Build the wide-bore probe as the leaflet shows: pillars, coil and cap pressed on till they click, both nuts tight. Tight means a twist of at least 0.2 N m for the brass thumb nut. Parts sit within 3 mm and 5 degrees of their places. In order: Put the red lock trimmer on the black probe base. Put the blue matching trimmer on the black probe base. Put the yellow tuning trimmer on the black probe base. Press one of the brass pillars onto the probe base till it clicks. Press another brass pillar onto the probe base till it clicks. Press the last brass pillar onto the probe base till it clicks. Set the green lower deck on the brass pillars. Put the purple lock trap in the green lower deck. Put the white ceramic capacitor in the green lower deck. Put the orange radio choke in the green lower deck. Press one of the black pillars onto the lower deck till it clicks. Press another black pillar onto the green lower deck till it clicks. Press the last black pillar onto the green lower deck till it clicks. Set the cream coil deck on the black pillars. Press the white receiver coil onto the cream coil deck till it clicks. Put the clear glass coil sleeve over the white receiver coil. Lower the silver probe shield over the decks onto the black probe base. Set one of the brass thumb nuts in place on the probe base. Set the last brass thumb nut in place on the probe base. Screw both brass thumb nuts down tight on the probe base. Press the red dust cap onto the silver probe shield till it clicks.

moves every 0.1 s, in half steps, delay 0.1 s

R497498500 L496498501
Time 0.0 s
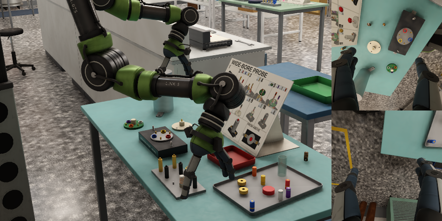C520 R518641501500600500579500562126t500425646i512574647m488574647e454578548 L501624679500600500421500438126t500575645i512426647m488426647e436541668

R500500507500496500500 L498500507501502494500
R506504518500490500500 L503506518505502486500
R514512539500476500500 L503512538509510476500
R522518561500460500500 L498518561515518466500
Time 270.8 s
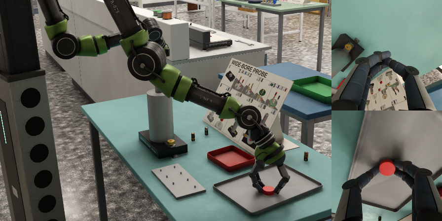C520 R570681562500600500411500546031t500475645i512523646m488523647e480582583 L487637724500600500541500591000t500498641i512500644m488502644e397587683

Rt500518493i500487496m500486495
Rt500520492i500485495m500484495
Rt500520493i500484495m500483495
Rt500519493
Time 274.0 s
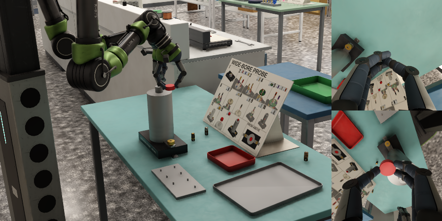C520 R495620650501600500400501503028t500478644i512523646m488522646e437588576 L486637724500600500541500591000t500498641i512500644m488502644e397587683

R445488560
R467506537t500518494i500483495
R485512516
hold
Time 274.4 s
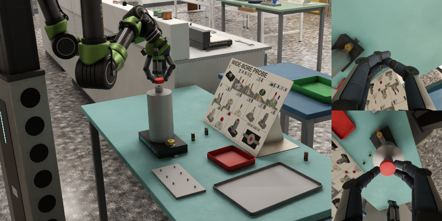C520 R486618660500600500400500499028t500478644i512523646m488522646e442589581 L486637724500600500541500591000t500498641i512500644m488502644e397587683

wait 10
R499500498
hold
hold
R498502497
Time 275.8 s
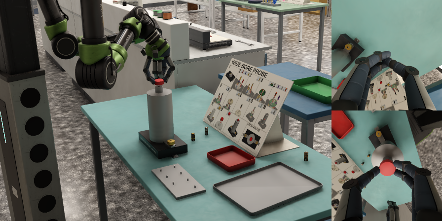C520 R486619660500600500400500499028t500477644i512522646m488522646e442589581 L486637724500600500541500591000t500498641i512500644m488502644e397587683

R498504497503500500500
R495508496504500499500
R496510498
R496512498
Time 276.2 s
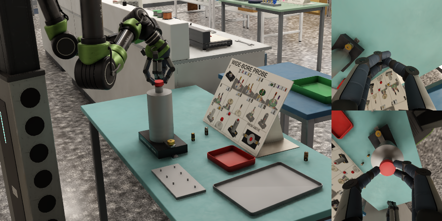C520 R486620659500600502400500499028t500477644i512522646m488522646e441589580 L486637724500600500541500591000t500498641i512500644m488502644e397587683

R499514498
R499514498
R499514498
R499514498
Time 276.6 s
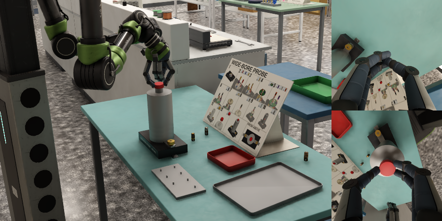C520 R486623659500600502400500499028t500477644i512522646m488522646e441589579 L486637724500600500541500591000t500498641i512500644m488502644e397587683

R499514498
R499514498
R498516497
R498518497
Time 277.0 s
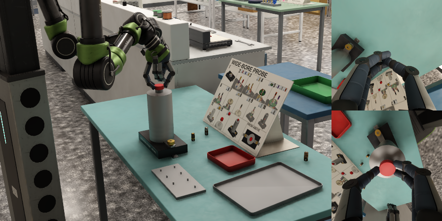C520 R486624660500600502400500499028t500477644i512522646m488522646e441589579 L486637724500600500541500591000t500498641i512500644m488502644e397587683

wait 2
Rt500519493i500486496m500485496
R499510496t500509497i500493498m500493498
R499506496t500499500i500500501m500500501
R499502496t500498500i500501500m500501500
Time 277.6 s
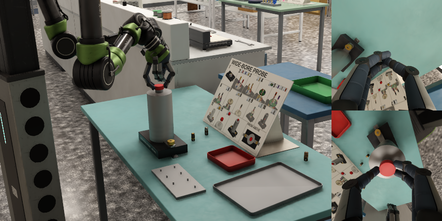C520 R486625660500600503400500499029t500477644i512523646m488522646e441589579 L486637724500600500541500591000t500498641i512500644m488502644e397587683

R498500497t500497500i500502500m500502500
Rt500497500i500502499m500502499
R499496498t500499500i500501500m500501500
R499482498t500494500i500507500m500508500
